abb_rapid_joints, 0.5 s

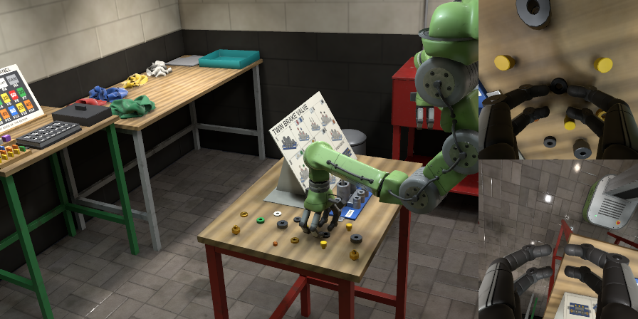R joints 58 -36 82 65 123 145 -42, 266 -491 127, 0 0 -100, -29 96 0, 16, tips 19 -16 131, 18 16 131, -18 16 131, -18 -17 131. L joints -10 -22 47 77 135 127 39, 420 136 6, 0 0 -100, 29 96 0, 24, tips 18 19 131, 18 -20 130, -18 -20 131, -18 20 131. Torso joints 801. Base. Camera -116 1402 882, 49 -77 -41, -86 -50 -9
T_ROB_R: MoveAbsJ [57.9,-35.8,82.4,64.7,122.6,144.8,-42.1], vmax, fine, tool0;
T_ROB_R: g_MoveTo 16.1;
T_ROB_R: Set_thumb [18.6,-16.0,130.6];
T_ROB_R: Set_index [18.4,16.1,130.7];
T_ROB_R: Set_middle [-18.4,16.5,130.7];
T_ROB_R: Set_ring [-18.4,-16.6,130.6];
T_ROB_L: MoveAbsJ [-10.2,-22.3,46.7,76.9,135.1,126.7,38.7], vmax, fine, tool0;
T_ROB_L: g_MoveTo 23.6;
T_ROB_L: Set_thumb [18.5,19.3,130.8];
T_ROB_L: Set_index [18.4,-20.3,130.5];
T_ROB_L: Set_middle [-18.4,-20.2,130.6];
T_ROB_L: Set_ring [-18.4,20.4,130.7];
Set_torso [801.3];
Set_base [0.0,0.0,0.0];

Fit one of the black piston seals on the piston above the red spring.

T_ROB_R: Set_thumb [18.6,-15.9,130.2];
T_ROB_R: Set_index [18.4,16.5,130.3];
T_ROB_R: Set_middle [-18.4,17.1,130.7];
T_ROB_R: Set_ring [-18.4,-16.6,130.4];
T_ROB_L: MoveAbsJ [-10.2,-22.0,45.8,76.9,135.8,125.5,39.4], vmax, fine, tool0;
T_ROB_L: g_MoveTo 3.9;
T_ROB_L: Set_thumb [18.4,16.2,129.1];
T_ROB_L: Set_index [18.4,-12.6,128.9];
T_ROB_L: Set_middle [-18.4,-12.8,128.6];
T_ROB_L: Set_ring [-18.4,12.9,128.7];
Set_base [-0.1,-0.1,0.0];
